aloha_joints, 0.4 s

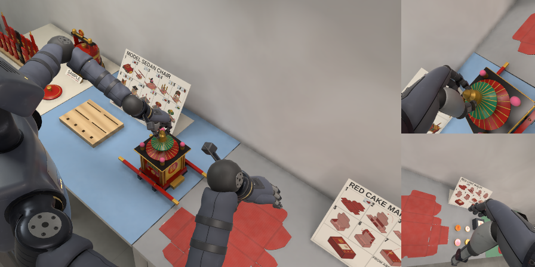R joints 74 59 -45 111 66 -94 40, 541 -300 550, 0 0 -100, 100 0 0, 96, tips 15 -12 123, 21 106 124, 4 106 125, -13 107 122, -28 104 102. L joints 80 58 -110 111 33 -55 84, 532 269 255, 0 1 -100, -100 -10 0, 11, tips 15 -29 124, 16 -65 125, 7 -45 63, -10 -43 56, -22 -42 51. Torso joints 921. Camera 160 -680 1353, 34 59 -73, 89 -45 6
[1.403, 1.017, -1.922, 1.930, 0.572, -0.953, 1.458, 0.11, 0.015, -0.029, 0.124, 0.016, -0.065, 0.125, 0.007, -0.045, 0.063, -0.010, -0.043, 0.056, -0.022, -0.042, 0.051, 1.286, 1.035, -0.794, 1.933, 1.149, -1.648, 0.704, 1.00, 0.015, -0.012, 0.123, 0.021, 0.106, 0.124, 0.004, 0.106, 0.125, -0.013, 0.107, 0.122, -0.028, 0.104, 0.102, 0.921]

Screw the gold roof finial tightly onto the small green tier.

[1.563, 1.062, -2.110, 1.823, 0.944, -0.480, 0.711, 0.00, 0.018, -0.052, 0.116, 0.019, -0.042, 0.116, 0.007, -0.045, 0.063, -0.010, -0.043, 0.056, -0.022, -0.041, 0.051, 1.285, 1.036, -0.794, 1.933, 1.149, -1.648, 0.703, 1.00, 0.015, -0.012, 0.123, 0.021, 0.106, 0.124, 0.004, 0.106, 0.125, -0.013, 0.107, 0.122, -0.028, 0.104, 0.102, 0.920]
